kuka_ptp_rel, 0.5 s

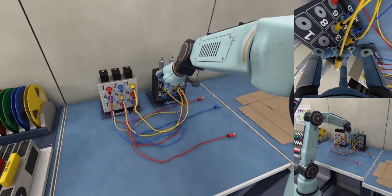R joints 10 0 101 20 27 -134, 580 -66 144, 67 1 -74, -27 94 -23, 0, tips 0 -5 132, 4 3 132, -6 5 132. Torso joints 107. Base. Head -18 38. Camera 77 184 488, 75 -24 -62, -31 -95 0

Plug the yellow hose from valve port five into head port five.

PTP_REL {A1 0.50, A2 -2.61, A3 3.48, A4 1.34, A5 -0.63, A6 -1.64}
GRIP(27.4)
SET_base({forward 0.6, left 0.0, turn_left -0.01})
